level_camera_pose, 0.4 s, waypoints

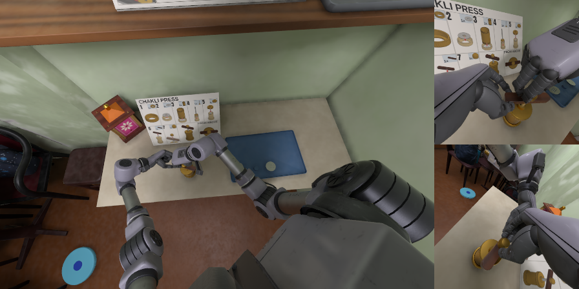R -160 740 182, 0 100 -1, -100 0 2, 22, tips 14 29 125, 22 66 125, 5 65 125, -11 40 60, -27 38 55. L -209 764 196, 69 70 -21, -15 -14 -98, 6, tips 15 -32 124, 22 -62 125, 5 -45 63, -12 -43 56, -28 -40 51. Base. Camera 913, 0 93 36, 100 0 0
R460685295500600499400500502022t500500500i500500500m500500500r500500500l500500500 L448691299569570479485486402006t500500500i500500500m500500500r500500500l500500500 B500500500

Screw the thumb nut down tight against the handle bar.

R460685296500600500413500450027t501497500i500503500m500503500 L448691299569570479485486402000t507470487i498531484l500501501
